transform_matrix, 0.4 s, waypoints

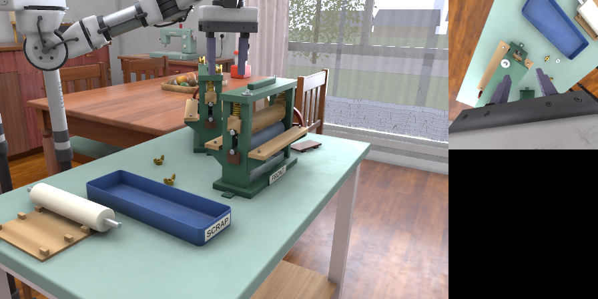R 768 -123 1129, -1 -1 -100, -86 -51 1, 52. Base. Camera 965 -887 1229, -24 91 -33, 97 26 1
matrix: 0.513 -0.858 -0.010 0.768 -0.858 -0.513 -0.006 -0.123 0.000 0.011 -1.000 1.129; gripper: 0.052
base: 0.000 0.000 0.000

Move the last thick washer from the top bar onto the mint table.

matrix: 0.393 -0.920 -0.001 0.813 -0.920 -0.393 -0.008 -0.122 0.007 0.004 -1.000 1.099
